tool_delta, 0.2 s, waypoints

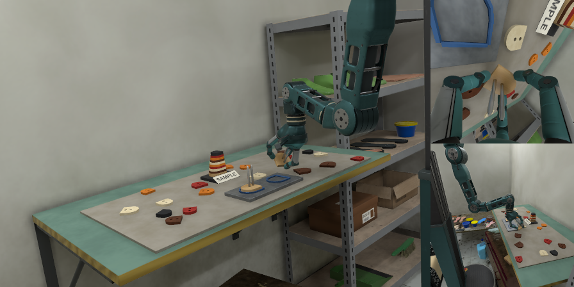R 191 344 1357, -27 78 57, -26 -63 73, 50, tips 0 -33 152, 28 16 152, -29 17 152. Base. Camera 409, -2 20 98, 99 11 0

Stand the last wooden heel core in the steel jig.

R512491492501502462485t500505499i493496498m508495498 B500500500
